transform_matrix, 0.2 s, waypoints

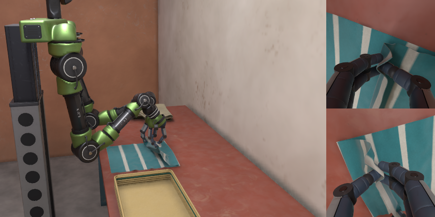R 472 -105 909, 0 3 -100, -99 17 0, 0, tips 0 -7 145, 12 5 147, -12 3 147. L 463 130 840, -40 -9 -91, 90 15 -41, 0, tips 0 6 142, 12 -4 145, -12 -5 144. Base. Camera 125 -1623 1539, 23 93 -28, 97 -24 0
right matrix: -0.170 -0.985 0.001 0.472 -0.985 0.170 0.034 -0.105 -0.034 0.005 -0.999 0.909; gripper: 0.000; thumb: 0.000 -0.007 0.145; index: 0.012 0.005 0.147; middle: -0.012 0.003 0.147
left matrix: -0.175 0.901 -0.397 0.463 0.984 0.153 -0.087 0.130 -0.017 -0.406 -0.914 0.840; gripper: 0.000; thumb: 0.000 0.006 0.142; index: 0.012 -0.004 0.145; middle: -0.012 -0.005 0.144
base: 0.000 0.000 0.000

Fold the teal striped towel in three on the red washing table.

right matrix: -0.171 -0.985 0.001 0.476 -0.985 0.171 0.034 -0.108 -0.033 0.005 -0.999 0.911; thumb: 0.000 0.017 0.132; index: 0.012 -0.016 0.136; middle: -0.012 -0.015 0.136
left matrix: -0.174 0.924 -0.342 0.464 0.985 0.157 -0.077 0.131 -0.018 -0.350 -0.937 0.852; thumb: 0.000 -0.010 0.133; index: 0.012 0.009 0.138; middle: -0.012 0.009 0.138
